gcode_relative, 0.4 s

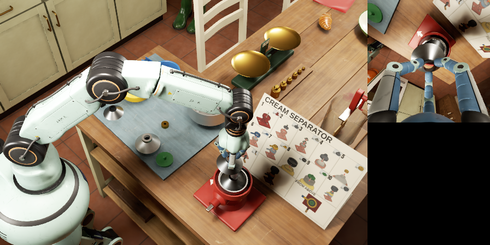R 389 -462 250, 1 0 -100, 10 -100 0, 26, tips 0 -20 146, 18 11 146, -19 11 146. Base. Camera -224 -810 1303, 46 41 -78, 66 -75 0

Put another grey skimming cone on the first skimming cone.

G91 G1 X0.6 Y-18.1 Z-26.2 A0.0 B0.0 C0.0 S10.9
M100 (thumb) 0.0 -2.5 2.0
M100 (index) 2.5 1.2 2.0
M100 (middle) -2.4 1.7 2.0
